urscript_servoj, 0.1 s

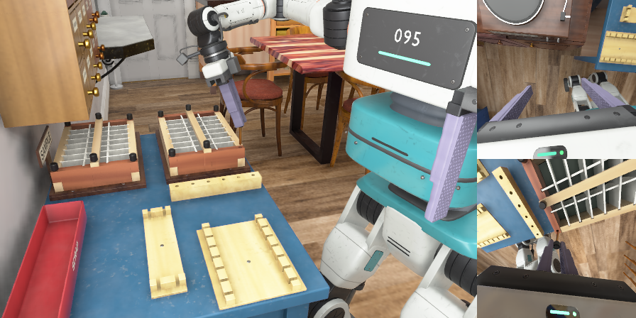R joints 79 103 -82 124 -71 95 64, 225 -399 889, -25 24 -94, -68 -73 0, 17. L joints 111 69 -82 124 112 -108 59, 330 290 1029, 0 0 -100, 0 -100 0, 128. Torso joints 316. Base. Camera 676 406 1263, -43 -77 -47, -87 49 0
servoj([1.3782, 1.7951, -1.4351, 2.1560, -1.2478, 1.6555, 1.1170]) # right
rq_move(222) # right
servoj([1.9322, 1.2069, -1.4305, 2.1692, 1.9614, -1.8833, 1.0343]) # left
rq_move(0) # left
set_torso([0.316])
set_base([0.000, 0.000, 0.0000])

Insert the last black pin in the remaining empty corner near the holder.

servoj([1.3764, 1.7935, -1.4361, 2.1574, -1.2501, 1.6515, 1.1196]) # right
rq_move(240) # right
set_base([0.000, 0.000, -0.0001])
